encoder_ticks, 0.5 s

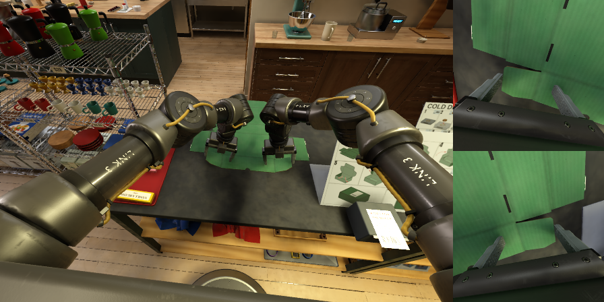R joints 87 0 -128 54 -67 12 -32, 618 -173 27, 1 -22 -98, -1 -97 22, 102. L joints 84 -14 -132 36 -70 20 -35, 620 92 27, 1 22 -97, 0 -97 -22, 101. Torso joints 764. Base. Camera 124 8 656, 64 6 -76, 10 -100 0
3043,2046,589,2661,1280,2189,1689,102,3001,1886,547,2454,1247,2281,1651,101,764,0,0,2048

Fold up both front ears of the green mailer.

3061,2165,645,2769,1343,2179,1675,78,3035,2041,671,2653,1302,2201,1675,78,763,0,0,2048
